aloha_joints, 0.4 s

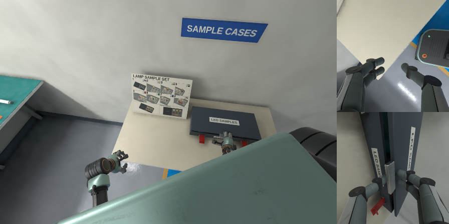R joints -36 20 93 -53 -36 90, 301 -481 90, 59 -54 -60, 54 -29 79, 20, tips 0 -19 145, 12 18 146, -12 18 147. L joints -20 -7 105 8 -68 0, 370 153 102, 29 -22 -93, -95 -13 -27, 36, tips 0 27 145, 12 -26 147, -12 -26 147. Torso joints 939. Base. Head -20 57. Camera 116 -25 887, 51 -18 -84, -34 -94 0
[-0.350, -0.122, 1.830, 0.133, -1.190, 0.008, 0.28, 0.000, 0.027, 0.145, 0.012, -0.026, 0.147, -0.012, -0.026, 0.147, -0.636, 0.353, 1.624, -0.920, -0.625, 1.564, 0.16, 0.000, -0.019, 0.145, 0.012, 0.018, 0.146, -0.012, 0.018, 0.147, 0.939, 0.000, 0.000, 0.000, -0.350, 0.999]

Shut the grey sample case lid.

[-0.350, -0.122, 1.830, 0.133, -1.189, 0.008, 0.29, 0.000, 0.027, 0.145, 0.012, -0.026, 0.147, -0.012, -0.026, 0.147, -0.595, 0.310, 1.505, -1.115, -0.569, 1.731, 0.15, 0.000, -0.017, 0.145, 0.012, 0.018, 0.147, -0.012, 0.018, 0.147, 0.939, 0.000, 0.000, 0.000, -0.350, 0.999]
